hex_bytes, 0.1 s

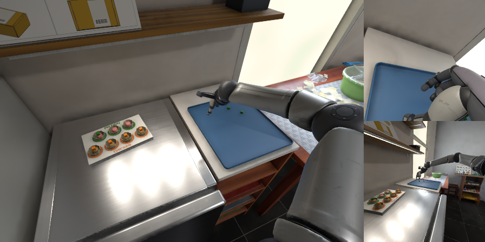R 120 488 567, -25 97 7, 27 0 96, 29, tips 13 11 104, 12 68 105, 5 37 62, -8 34 55. Base. Camera 563, 0 71 71, 100 0 0

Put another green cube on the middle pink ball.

7078AD7C77E37FF875A4B800800800800800800800800800800800800800800800
